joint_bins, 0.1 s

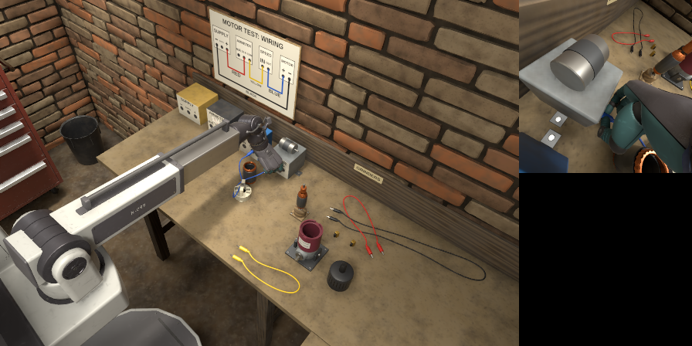R joints -5 81 230 -23 -74 100, 804 5 882, 17 27 -95, 7 -96 -26, 0, tips 16 38 105, 19 56 103, 7 32 70, -8 29 65, -17 31 57. Torso joints 704. Base. Camera 23 -653 1957, 50 46 -74, 69 -73 1

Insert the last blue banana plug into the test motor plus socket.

128 128 130 128 128 128 0 128 128 128 128 128 128 128 128 128 128 128 128 128 128 128 128 128 128 128
